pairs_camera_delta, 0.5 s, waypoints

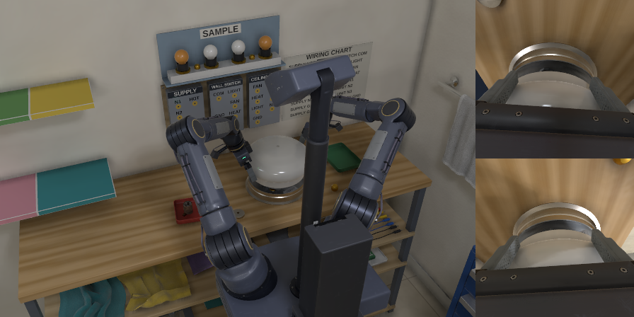R 270 -12 1842, -29 84 46, 33 54 -77, 110. L 39 41 1780, 34 70 63, -33 -54 77, 110. Base. Camera 2042, -3 -81 -58

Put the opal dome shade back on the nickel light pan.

R: position x=-8 y=+8 z=+2 rotation rx=+0.0 ry=-0.4 rz=+0.3 | L: position x=+6 y=+4 z=+6 rotation rx=+0.5 ry=+0.3 rz=-0.5 grip=-1 | base forward=+0 left=+0 turn_left=+0.0
